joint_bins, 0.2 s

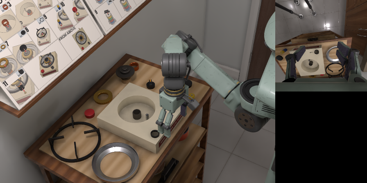R joints 17 111 -48 114 -50 115 -54, 442 228 252, 0 0 -100, 22 98 0, 94. Torso joints 595. Base. Camera 118 968 1172, 38 -62 -69, -88 -47 -7

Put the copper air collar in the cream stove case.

166 130 123 137 128 117 106 192 127 128 128 128
